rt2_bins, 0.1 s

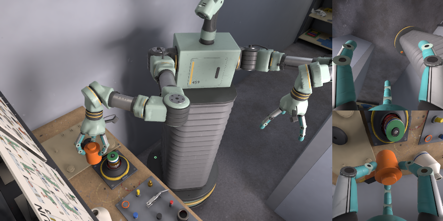R 387 -505 164, 25 -17 -95, 97 3 25, 54, tips 0 -35 146, 31 18 146, -30 17 146. L 404 240 261, 0 0 -100, 0 -100 0, 142, tips 0 82 147, 71 -41 147, -71 -41 147. Base. Camera 974 -329 929, -71 13 -69, 12 99 5

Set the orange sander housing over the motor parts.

0 126 140 129 128 127 135 184 128 128 128 128 128 128 128 128 128 128 128 128 128 128 128 0 128 128 128 128 128 128 128 128 128 128 128 128
